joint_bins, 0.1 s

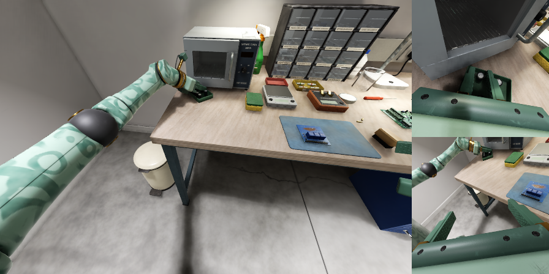R joints 14 59 51 143 -95 95 -27, 412 -270 165, 51 71 -48, 76 -64 -14, 110. L joints 96 15 -54 39 -108 53 -49, 867 123 29, 63 -57 -53, -66 -76 2, 23. Torso joints 113. Camera 260 12 340, 68 10 -73, 15 -99 0

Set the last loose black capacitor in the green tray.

128 128 128 128 128 128 128 255 128 128 128 128 128 128 128 69 128
